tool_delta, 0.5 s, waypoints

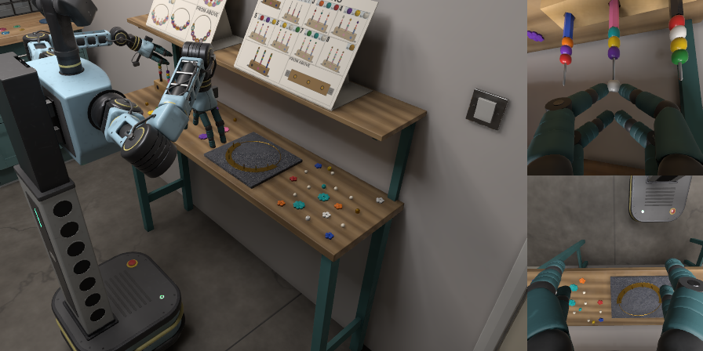R -164 635 1093, 0 100 0, -67 0 74, 112, tips 19 -66 131, 19 66 131, -19 66 131, -19 -66 131. L -416 726 1889, 76 54 37, -44 0 90, 10, tips 18 11 131, 19 -15 131, -19 -9 129, -19 7 130. Base. Camera 1706, 0 58 81, 100 -1 0

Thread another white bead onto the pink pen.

R500500500m500500500r500500500 L523500515500501499490t500498499i500504499m500500500r500500500 B500500500
